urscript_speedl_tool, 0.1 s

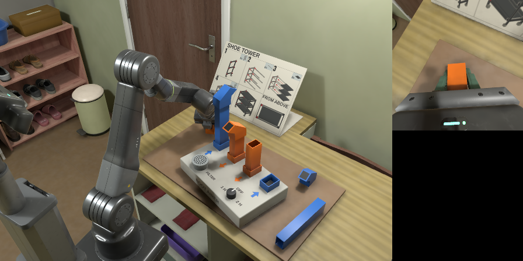R 21 926 1180, 10 88 46, 98 1 -21, 37. Base. Camera 956, -3 62 78, 100 5 0

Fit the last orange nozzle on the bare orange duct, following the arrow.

speedl(in_tool([-0.002, 0.000, -0.003, 0.00, 0.00, 0.00]), a=5)
rq_move(191)
set_base([0.000, 0.000, 0.00])
